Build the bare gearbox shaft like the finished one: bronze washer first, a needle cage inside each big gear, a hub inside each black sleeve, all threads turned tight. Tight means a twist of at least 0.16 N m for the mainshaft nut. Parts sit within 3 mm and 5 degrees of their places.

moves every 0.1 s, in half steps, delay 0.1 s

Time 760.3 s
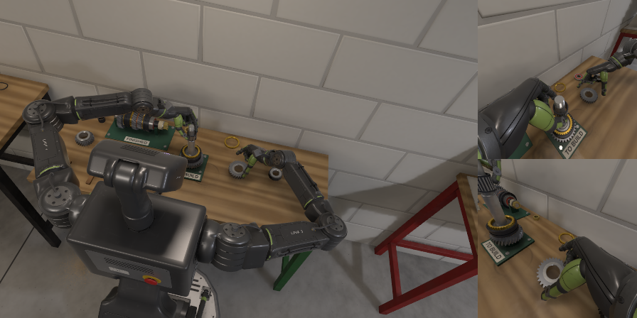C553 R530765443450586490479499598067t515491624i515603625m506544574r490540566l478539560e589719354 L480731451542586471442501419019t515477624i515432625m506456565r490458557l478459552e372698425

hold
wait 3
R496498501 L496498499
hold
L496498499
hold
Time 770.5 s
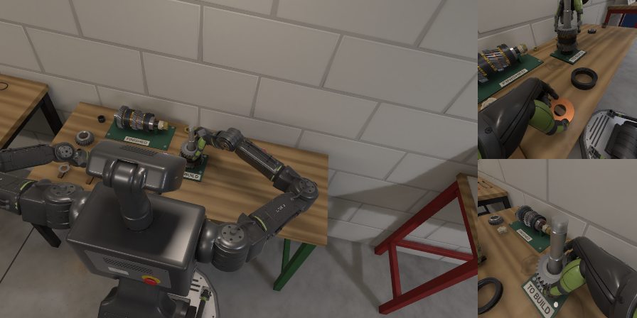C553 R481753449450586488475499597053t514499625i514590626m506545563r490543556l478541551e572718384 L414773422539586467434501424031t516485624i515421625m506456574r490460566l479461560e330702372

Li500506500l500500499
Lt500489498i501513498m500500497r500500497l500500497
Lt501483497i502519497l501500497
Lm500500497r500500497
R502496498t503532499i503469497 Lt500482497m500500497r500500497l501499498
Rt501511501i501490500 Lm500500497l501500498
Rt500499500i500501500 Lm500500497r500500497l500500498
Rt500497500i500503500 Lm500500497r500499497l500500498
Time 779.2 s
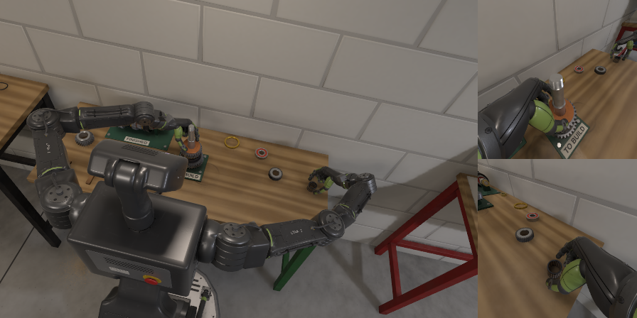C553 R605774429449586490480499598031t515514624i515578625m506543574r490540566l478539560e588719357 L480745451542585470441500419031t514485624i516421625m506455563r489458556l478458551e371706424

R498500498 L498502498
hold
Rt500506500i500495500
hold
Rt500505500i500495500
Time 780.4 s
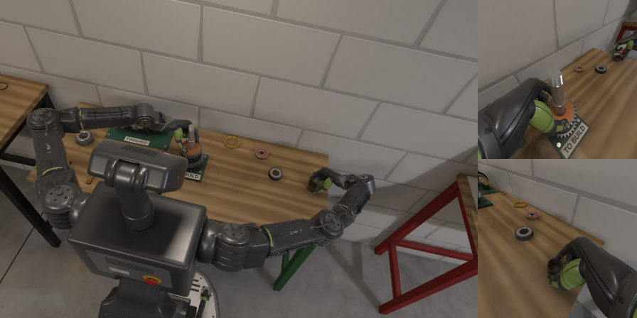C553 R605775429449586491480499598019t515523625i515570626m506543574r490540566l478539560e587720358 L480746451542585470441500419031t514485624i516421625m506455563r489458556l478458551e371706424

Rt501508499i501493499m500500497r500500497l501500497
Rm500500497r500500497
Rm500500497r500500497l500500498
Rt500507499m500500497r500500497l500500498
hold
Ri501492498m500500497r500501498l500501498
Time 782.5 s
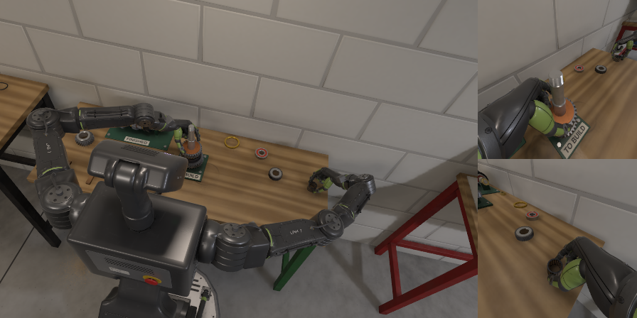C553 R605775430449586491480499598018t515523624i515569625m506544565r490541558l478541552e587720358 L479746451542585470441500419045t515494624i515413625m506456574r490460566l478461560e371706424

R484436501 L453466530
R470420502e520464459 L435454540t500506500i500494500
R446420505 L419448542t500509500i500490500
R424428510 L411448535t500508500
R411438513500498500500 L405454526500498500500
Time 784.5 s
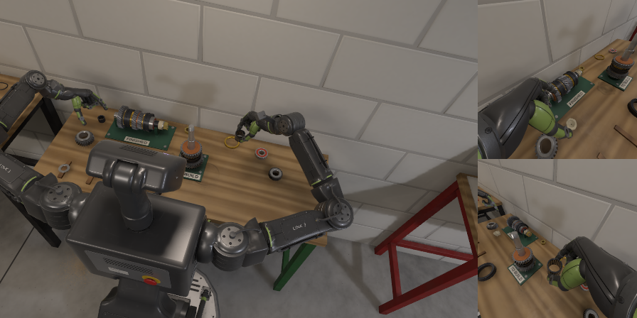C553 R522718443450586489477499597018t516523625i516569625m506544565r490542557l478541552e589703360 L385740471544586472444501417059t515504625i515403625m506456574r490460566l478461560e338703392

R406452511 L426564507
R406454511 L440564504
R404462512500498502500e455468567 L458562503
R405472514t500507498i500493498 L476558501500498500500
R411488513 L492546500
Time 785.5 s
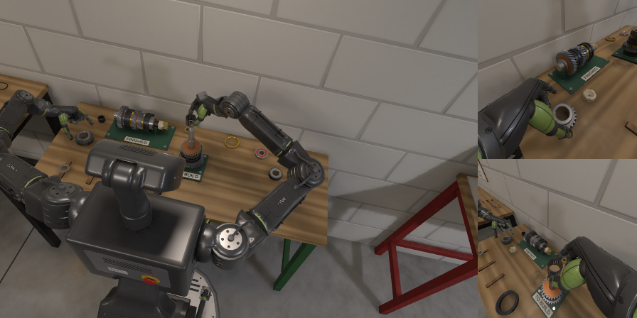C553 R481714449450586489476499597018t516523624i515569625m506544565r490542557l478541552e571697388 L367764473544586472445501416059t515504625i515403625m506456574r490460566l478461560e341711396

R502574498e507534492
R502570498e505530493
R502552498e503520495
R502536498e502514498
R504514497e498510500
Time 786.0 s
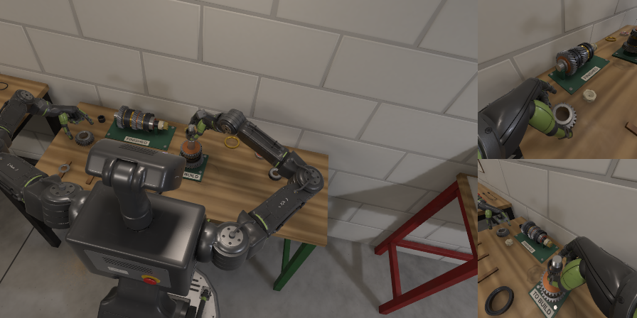C553 R480732449450586488476499597018t516523624i515569625m506544565r490542557l478541552e572705386 L367764473544586472445501416059t515504625i515403625m506456574r490460566l478461560e341710396

R504502497
hold
hold
hold
Rt499507499i501493499
hold
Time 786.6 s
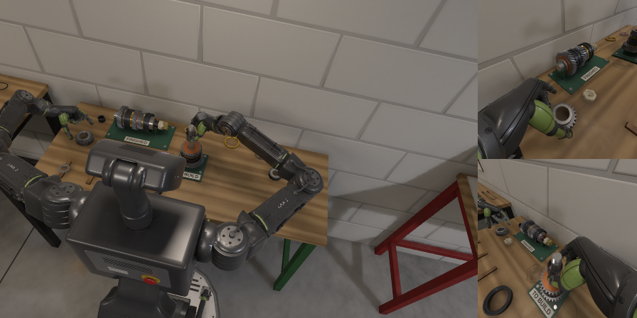C553 R481733449450586489476499597018t516523624i515569625m506544565r490542557l478541552e573706386 L367764473544586472445501416059t515504625i515403625m506456574r490460566l478461560e341710396

hold
R504498497 L504496497
R505498497
L504496497
hold
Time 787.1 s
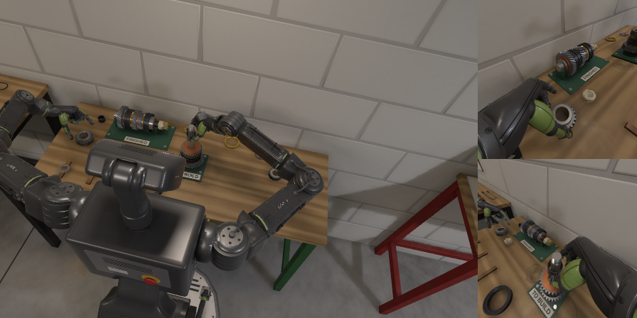C553 R481733449450586489476499597018t514523624i515569625m506544565r490542557l478541552e573706386 L367764473544586472445501416059t515504625i515403625m506456574r490460566l478461560e341710396

hold
hold
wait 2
R502502500 L499510496
R502506500 L498524492
R500514498 L500536492
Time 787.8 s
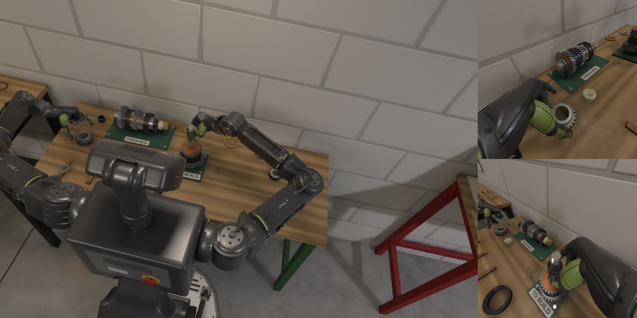C553 R481733449450586489476499597018t514523624i515569625m506544565r490542557l478541552e573707386 L367766473544586472445501416059t515504625i515403625m506456574r490460566l478461560e341711396

R500522498 L501540494
R502536498 L502534498
R504546497 L500524498t500495500i500505500
R504544497 L502514498
R502532498 Lt500496500i500505500
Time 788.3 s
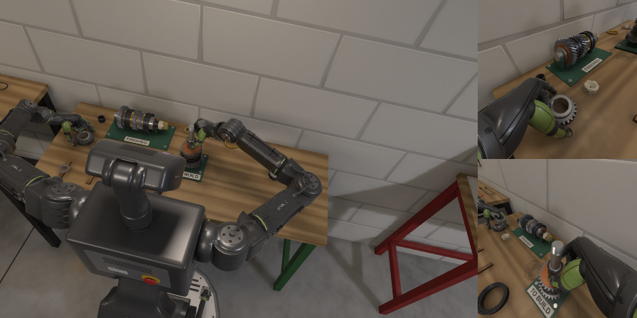C553 R481743449450586488476499597018t514523624i515569625m506544565r490542557l478541552e573711385 L367775473544586472445501416054t515501625i515406625m506457574r490460566l478461560e342714397

R502518498 Lt500496500i500505500
Lt500496500i500505500
Lt500496500i500505500
R502498498500500498500 Lt500496500i499500500
Lt500495500i500506500
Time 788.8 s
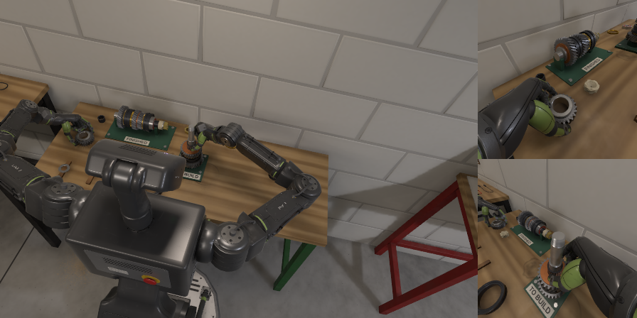C553 R481746449450586488476499597018t514523624i515569625m506544565r490542557l478541552e573713384 L367775473544586473445501416046t515496625i515411625m507457573r490460566l478461560e342715397

Rt502507499 Lt501481499i502521499m500500498r500500498l501500498
Rt501505499i501495499 Lt502467496i503535495m500500497r500500497
Rt500502500i500498500 Lt502462494i503538493m500500497l501500497
Rt499499500i500501500 Lt502461493i504539492m500500497r500500497
Rt499497500i500503500 Lm500500497r500500497l501500497
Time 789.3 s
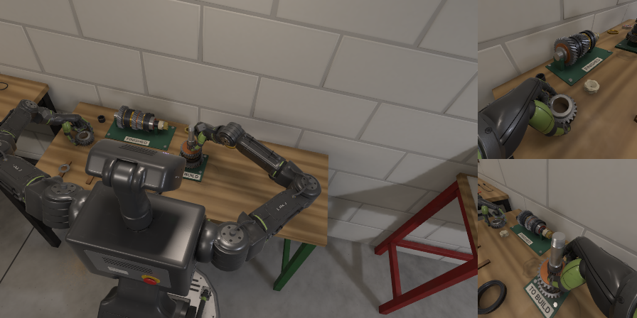C553 R481746449450586488476499597019t515523624i515570626m506544565r490542557l478541552e573713384 L367775473544586473445501416043t515493625i514414625m507456570r490460563l479461557e342715397

Rt499495500i500505500 Lm500500497r500500497
Rt500495500i500506500m500499504r500499504l501498502 Lm500500497r500500497l500500498
Rt501497500i500504500m500500506l501498503 Lm500500497r500499497l500500498
Rt501499500m500500506l500499505
Rm500500505r500500502l500500504 Li502540491m500499498r500499498l500499498
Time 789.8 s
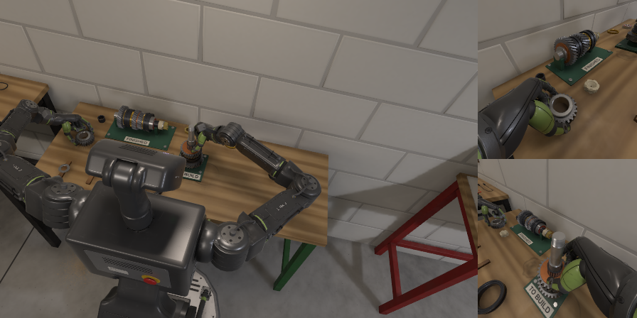C553 R481746449450586488476499597027t514517624i515576625m506544568r490541560l479539554e573713384 L367775473544586472445501416043t515493625i517413626m507456566r490460559l479461554e342715397

Rr500500502l500500503
Rm500500502r500500502
Rr500500502l501500502 Lt503461492m500499499r500499499l500499499
Rm500500501r500500502
R502496500 L502494498
R515490501r500499501 L502480498r499498499l500499500
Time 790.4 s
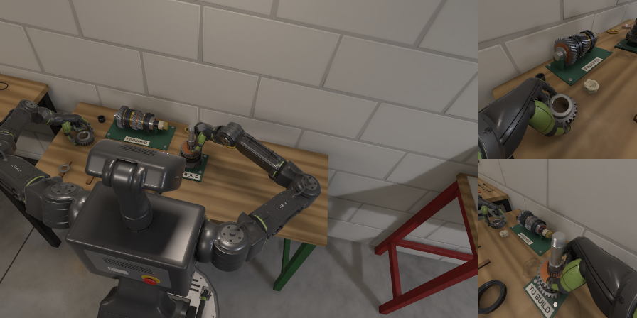C553 R481746449450586488476499597028t515517624i515576625m506544574r490541565l479539560e573713384 L367775472544586472445501416044t516493625i515414625m507455563r490458556l478459551e342715397

R529480504r500499501 L504460497
R555466509 L514430497
R572458513t500494500i500506500 L529408494
R580468522500506502500t500493500i500507500e522480477 L553408489
R576486533500512502500 L574420484500502500500e487468486
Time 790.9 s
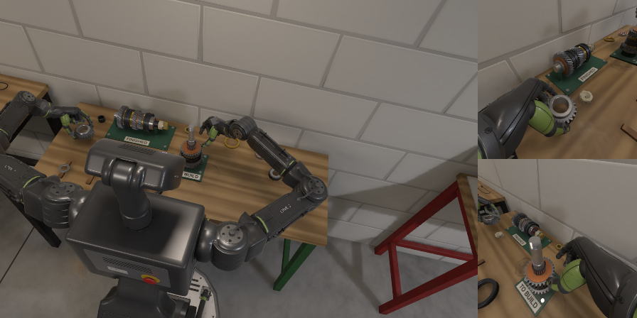C553 R493739452450586489476499597032t515514625i515580626m506544574r490540566l479539560e577710380 L371761472544586473445501416044t514493625i514414625m507455563r489457556l478458551e339710393

R569512545500522500500 L587432484
R560532553500532500500 L590436483
R554548554500536500500 L590440481
R552554554502536500500 L592440479502502500500
R553554556502536500500 L592438481
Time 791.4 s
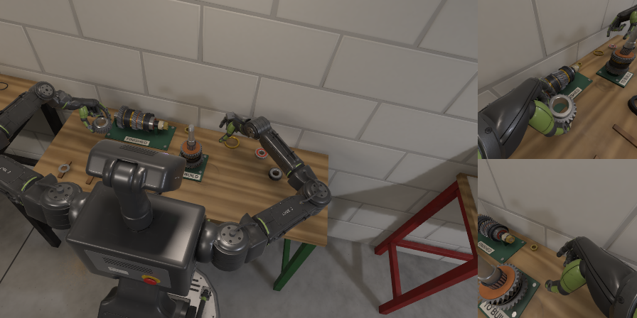C553 R510746466448586501501499600038t515510624i515583625m506544574r490540566l479539560e579711378 L394746467543586472444501417044t514493625i514414625m507455563r489457556l478458551e337704390

R551554557500538500500 L592438481
R543554548500536500500 L592440481
R532556536500530500500 L590440481
R523556524502518500500e484520512 L592440481500502498500
R515554515 L592440479
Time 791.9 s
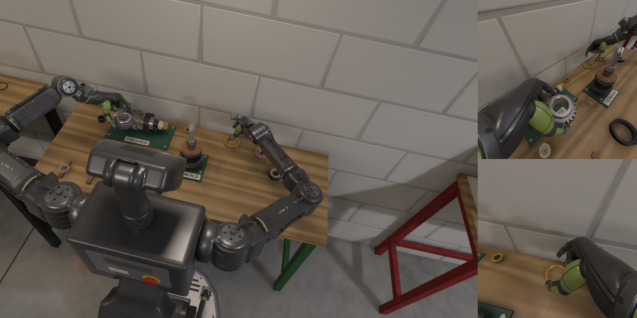C553 R521762480451586516530499595038t515510624i515583625m506544574r490540566l479539560e575718380 L418731463543586472444501417044t514493625i514414625m507455563r489457556l478458551e340702395

R508544507 L592440479
R504532499 L592442479500500500500
R501514496 L592440481
L592440481e547468549
R500496498500500500500 L592442479502502500500
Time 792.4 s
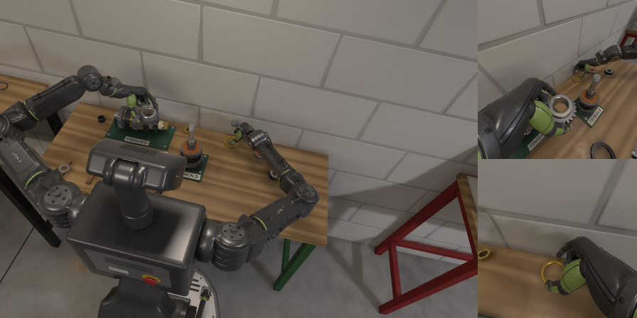C553 R522771481451586517531499595038t515510624i515583625m506544574r490540566l479539560e573722381 L443717458543586471443501418044t514493625i514414625m507455563r489457556l478458551e349698407

L592446479
L596454480
L598464479
L590482479
L578500482
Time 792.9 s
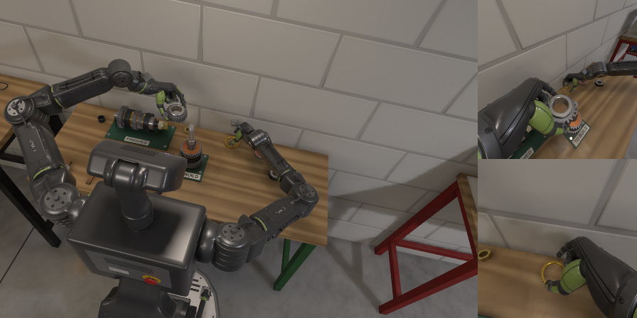C553 R523771482451586517531499595038t515510624i515583625m506544574r490540566l479539560e573722381 L469706453542586471442501419044t514493625i514414625m507455563r489457556l478458551e365690420

L552526487e537502521
L529544492500502498500e517512511
L509556494
L499562496
L495566497
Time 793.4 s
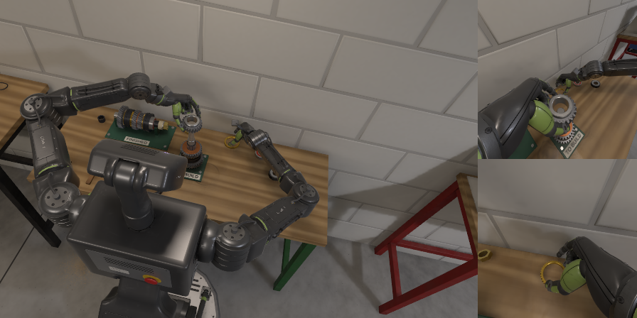C553 R523771482451586517531499595038t515510624i515583625m506544574r490540566l479539560e573722381 L479715451542586470441501419044t514493625i514414625m507455563r489457556l478458551e373691425

L497566496
L500562498
L500554498
R500498498 L498540498
L498524498e500504500
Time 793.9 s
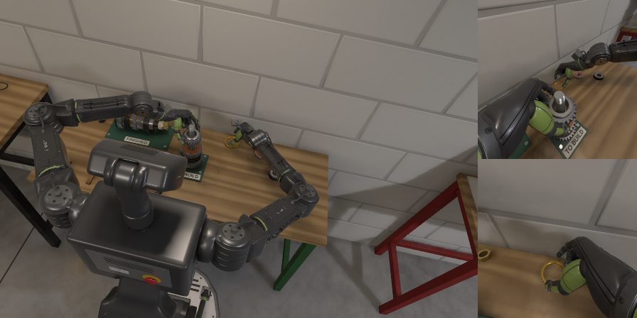C553 R523771482451586517531499595038t515510624i515583625m506544574r490540566l479539560e573722381 L479735451542586471441501419044t514493625i514414625m507455563r489457556l478458551e371700425

L497508496e504498501
hold
L500494498
hold
hold
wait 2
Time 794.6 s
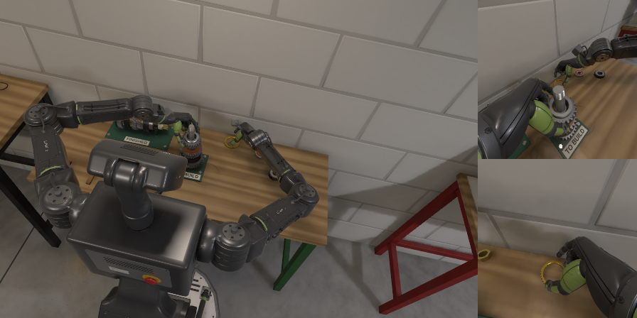C553 R523771482451586517531499595038t515510624i515583625m506544574r490540566l479539560e573722381 L479737451542586471441501419044t514493625i514414625m507455563r489457556l478458551e371702424

hold
R498496498 L497494496
R496496499
L496496499
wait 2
L500494498
hold
Lt505461493i504539492
hold
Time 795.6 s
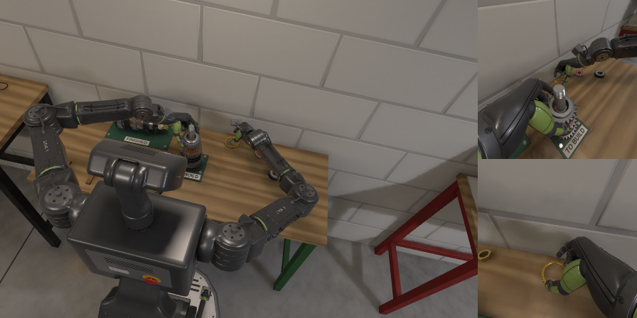C553 R522771482451586517531499595038t515510624i515583625m506544574r490540566l479539560e573722381 L479738451542586471441501419044t514493625i514414625m507455563r489457556l478458551e371702424

hold
R499510496 L499496496498500498500
R499522496 L499500496495500497500
R499528496 L500506498
R499522496 L500510498
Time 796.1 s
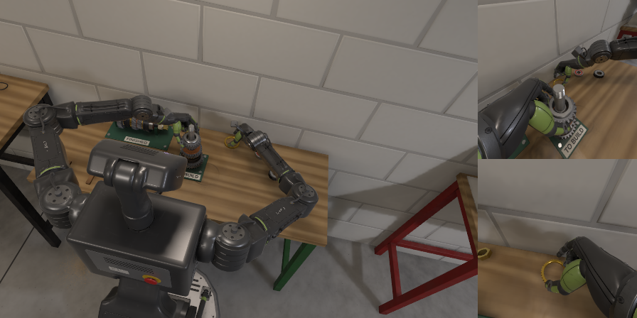C553 R522773481451586517531499595038t515510624i515583625m506544574r490540566l479539560e573723381 L479738451543585469441500419044t515493625i513414625m507455563r489457556l478458551e370702424

R502512498 L499518496
Rt500507500i500495500 L499524496
L500524498
Rt499506500 L500518498t503461493
Ri500495500
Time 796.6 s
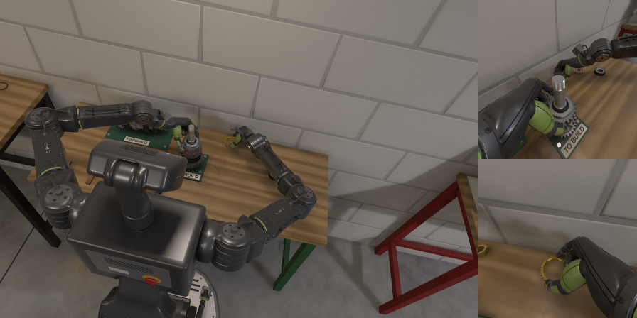C553 R522776481451586517531499595035t516512625i515581626m506544574r490540566l479539560e572724381 L479744451543585469441500419044t515493625i513414625m507455563r489457556l478458551e371705424

Rt498504500i500495500 L500498498
Ri500499500
Rt499505499i501494499
Rt500515497i502483497m500500497r500500498l500500498
Rt501526495i503473494r500500497
Rt501529494i503471493m500500497r500500497l501500497
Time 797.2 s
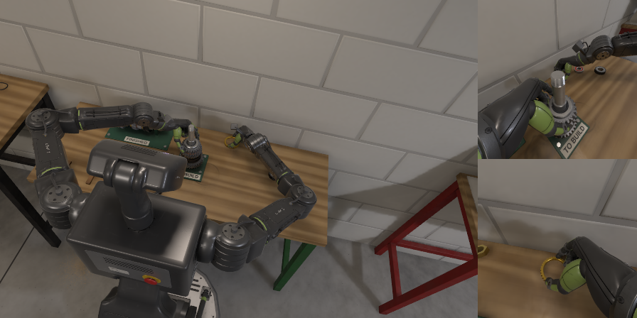C553 R522776482451586517531499595031t517515624i516578625m506544572r490540564l479539559e572724381 L479746451544584469441500419044t514493625i513414625m507455563r489457556l478458551e371706424

Rm500500497r500500497
R497502496m500500497r500500497l501501497 Lt503461492
Rm500500497r500500497
Rt500529493m500500497r500501497l500500498 L500498498t502470496i505530496
Rm500500497r500501497l500500498 Lt501490500i502510500
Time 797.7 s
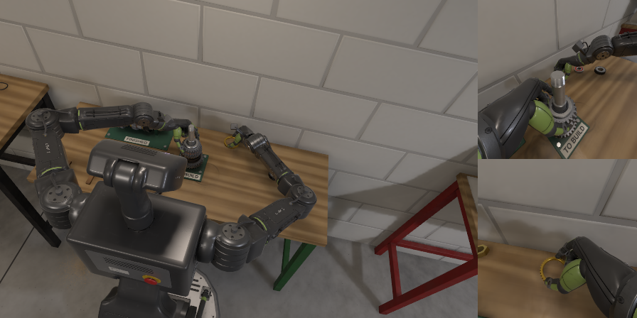C553 R522776481451586517531499595031t518515625i516578626m506544568r490540560l479540555e572724381 L479746451544585469441500419044t514493625i513414625m507455563r489457556l478458551e371706424

Lt500501500i499499500
Rm500500497r500501498l500501498 Lt500503500i498497500
Lt501505500i499496500
Lt501507500i501493500m500501505r500502504l501502503
Ri502471492m500501499r499501499l500501499 Lt501505500i502495500m500502507r500501503l500501503
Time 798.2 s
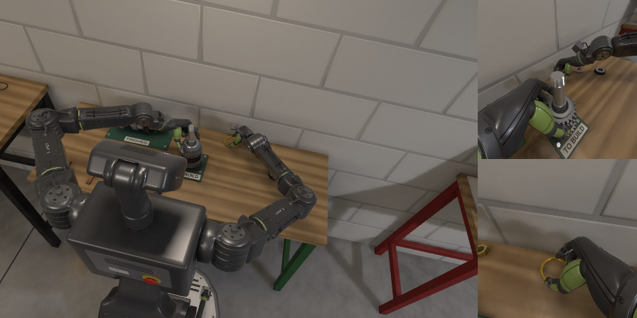C553 R522776481451586517531499595031t518515625i516578626m507544564r490542557l478541552e572724381 L479745451544584469441500419050t514497625i513410625m507455563r489457556l478458551e371706424

Lm500502508r500502506l500501504
Lt500499500i501500500m500500506r500501504
Lt500499500m500500504r500500504
Lr500500502l501500502
Lr500500502
Lr500500502
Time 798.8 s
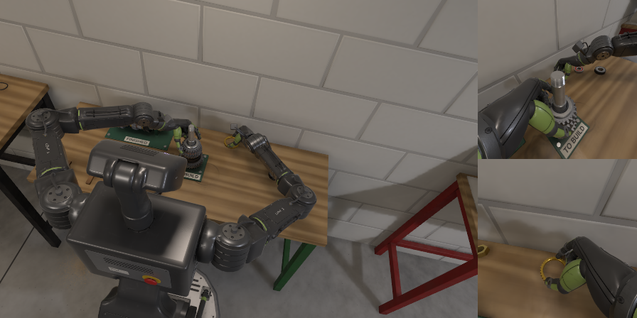C553 R522776481451586517531499595031t518515625i516578626m506545563r490542556l478542551e572724381 L479746451543584469441500419055t515501625i515405625m507457574r490459564l478460557e371706424

Ll500500501
Lm499500501r500501501
Lr500501501
L500500498l501501501
Lm500499501
hold
Ll500501501
hold
R499494496 L495496503
R499476496 L484488510m501500502
R497448496 L468474521m501500501
